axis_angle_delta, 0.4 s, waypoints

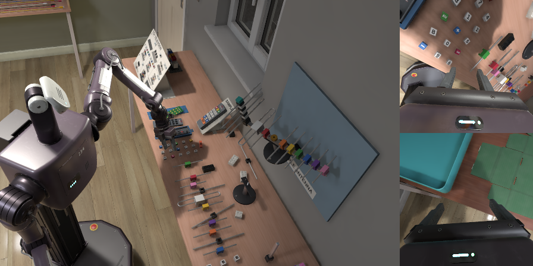R 436 -397 110, 45 -19 -87, -39 -92 0, 110. L 271 507 101, 38 -14 -92, 91 -13 39, 50. Base. Camera 733 -539 1448, -19 66 -73, 92 37 9

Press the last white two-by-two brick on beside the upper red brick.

right position: 0.0 -0.2 -0.1
left position: 14.6 -6.0 -0.9; rotation: 0.61 -0.24 -0.75 25.7
base: 0.0 0.0 0.0
